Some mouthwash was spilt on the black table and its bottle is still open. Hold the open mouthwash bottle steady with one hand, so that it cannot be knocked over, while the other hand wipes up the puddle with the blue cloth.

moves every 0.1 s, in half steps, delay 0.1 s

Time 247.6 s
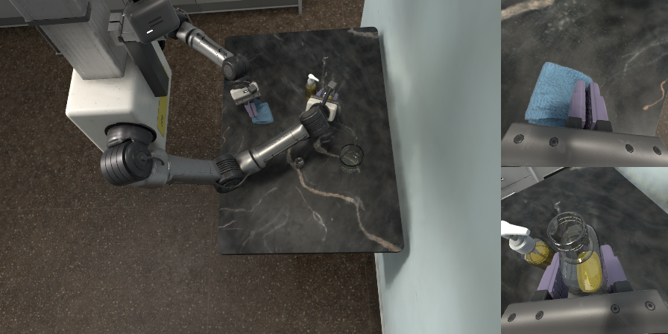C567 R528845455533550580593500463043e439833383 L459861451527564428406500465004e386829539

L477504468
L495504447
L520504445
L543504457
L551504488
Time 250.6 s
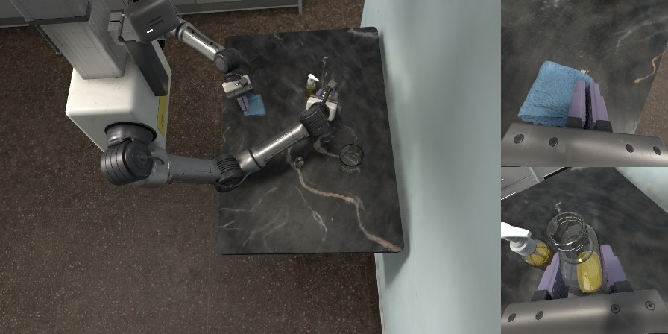C567 R527845456532550580593500463043e439833383 L452861456528565429407501464004e377827540

L516504413
L540504422
L560504445
L575504471
L573504510
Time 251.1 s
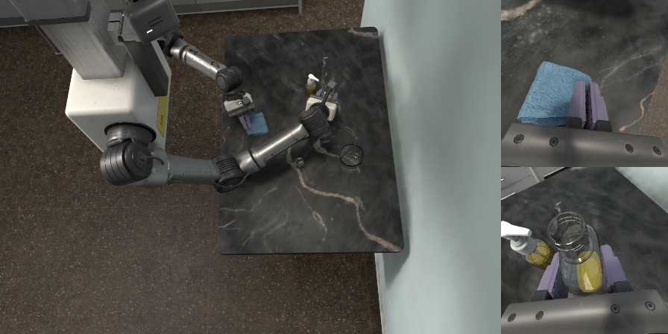C567 R527845455533550580593500462043e439833383 L459861436527565429406500465004e386840521

L555504552
L524504580
L492504593
L463504581
L440504562
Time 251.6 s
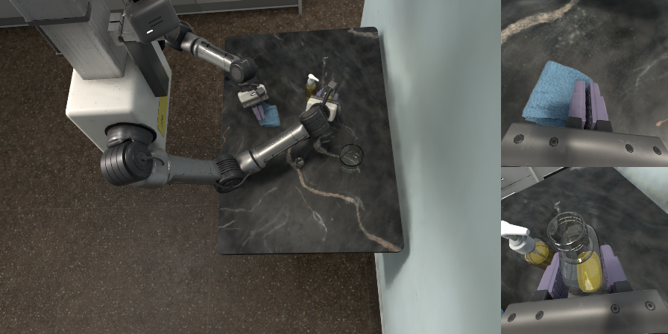C567 R528845455533550580593500463043e439833383 L467861448527564428406500465004e389836530

L430504525
L432504480
L456504443
L489504422
L525504422
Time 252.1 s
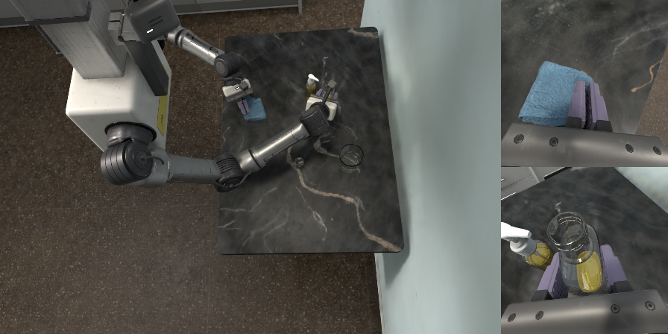C567 R527845456532550580593500463043e439833383 L453861451528565429407501464004e376831534

L552504439
L562504476
L554504516
L529504551
L500504571
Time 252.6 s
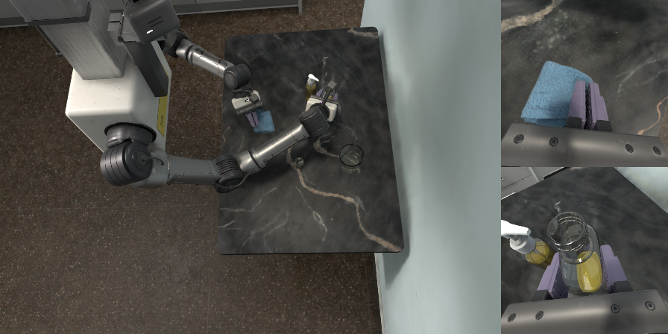C567 R527845455533550580593500463043e439833383 L463861441527564428406500465004e386839523

L472504564
L452504541
L452504507
L465504476
L485504454
